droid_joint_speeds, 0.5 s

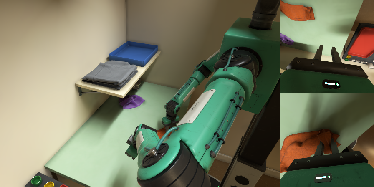R joints 34 24 -92 91 35 -69 -69, 361 -60 16, 0 1 -100, -54 -84 -1, 24. L joints 66 87 -115 130 -152 36 -105, 377 381 250, 42 -16 -90, 0 98 -17, 30. Torso joints 920. Base. Camera 63 836 953, 43 -71 -56, -85 -53 2

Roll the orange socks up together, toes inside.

[0.00, 0.01, 0.00, 0.01, 0.00, 0.01, 0.00, 0.83, 0.00, 0.00, 0.00, 0.00, 0.00, 0.00, 0.00, 0.72, 0.000, 0.000, 0.000, 0.000]
